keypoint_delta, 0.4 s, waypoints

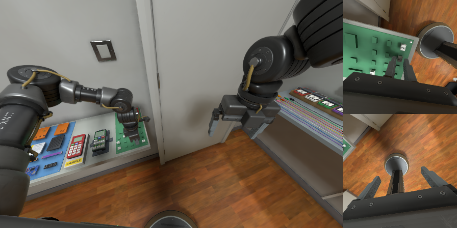R 180 276 208, 0 100 0, 100 0 -7, 110. L -198 564 370, 0 100 0, 35 0 -94, 20. Camera 596, 0 69 72, 100 0 0

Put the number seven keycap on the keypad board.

R500500500 L500506500501501501501501501
